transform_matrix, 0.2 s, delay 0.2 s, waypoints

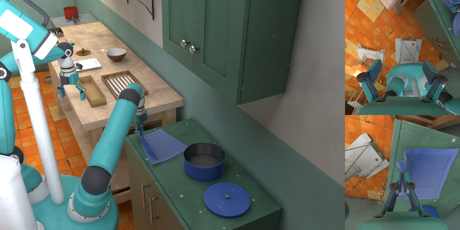R 593 -128 85, 0 0 -100, 87 -50 0, 4. L 434 123 330, 0 0 -100, 0 -100 0, 96. Camera -766 -787 1111, 80 28 -52, 32 -95 -1
right matrix: 0.495 0.869 -0.001 0.593 0.869 -0.495 0.002 -0.128 0.001 -0.002 -1.000 0.085; gripper: 0.004
left matrix: 1.000 0.000 -0.001 0.434 0.000 -1.000 0.000 0.123 -0.001 0.000 -1.000 0.330; gripper: 0.096

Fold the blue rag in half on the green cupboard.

right matrix: 0.496 0.868 -0.001 0.643 0.868 -0.496 0.000 -0.159 -0.001 0.000 -1.000 0.110
left matrix: 1.000 0.000 0.000 0.434 0.000 -1.000 0.000 0.123 0.000 0.000 -1.000 0.329
